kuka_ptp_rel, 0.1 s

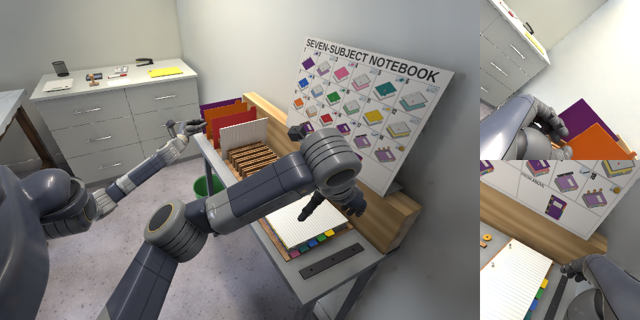R joints -38 104 58 60 -66 -98 -11, 612 -82 180, -9 20 -97, 99 -4 -10, 96, tips 15 -12 123, 21 106 124, 4 106 125, -13 107 122, -28 104 102. L joints 80 51 -63 90 -17 -42 148, 572 596 97, 99 12 0, 12 -99 0, 11, tips 15 -33 124, 21 -60 125, 4 -60 126, -13 -60 122, -28 -62 110. Torso joints 337. Base. Camera 277 -320 594, 37 71 -60, 88 -47 -1

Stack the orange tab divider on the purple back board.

R: PTP_REL {A1 0.02, A2 0.02, A3 0.00, A4 -0.05, A5 0.00, A6 0.00, A7 0.02}
L: PTP_REL {A1 -0.93, A2 0.25, A3 0.39, A4 -0.83, A5 -0.32, A6 0.01, A7 0.29}
L: GRIP(11.8)
